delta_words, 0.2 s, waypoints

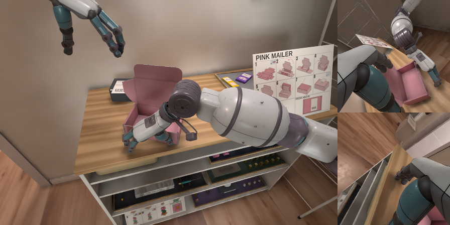R -69 486 380, -2 97 25, -99 2 -16, 119, tips 22 -17 150, 30 133 152, 6 133 153. L -217 171 469, 1 100 8, -100 1 5, 119, tips 21 15 151, 30 -131 153, 5 -132 154. Base. Head 0 41. Camera 511, 0 65 76, 100 0 0

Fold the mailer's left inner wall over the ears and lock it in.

R right 7 down 1 away 18 tipaway 0t500500500i500500500m500500500 L right 0t500500500i500500500m500500500 B500500500
